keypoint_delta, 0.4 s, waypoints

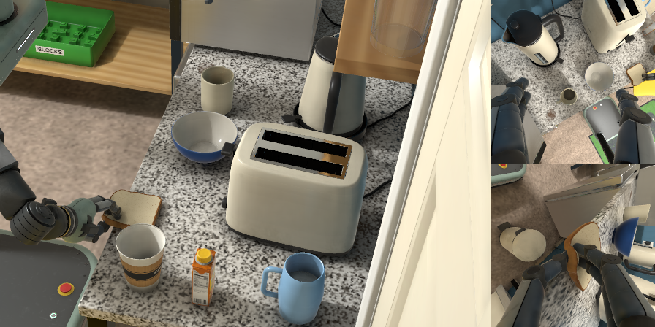R -217 1126 1084, 42 62 67, 32 -79 52, 0, tips 0 -8 147, 12 7 149, -12 10 148. L 18 775 1448, 29 92 -26, -68 0 -74, 126, tips 0 75 145, 12 -74 147, -12 -74 147. Camera 2035, 4 66 75, 100 -6 0

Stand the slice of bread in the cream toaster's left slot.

R500485498508491504510490501t500505498i500496497m500493498 L500500500
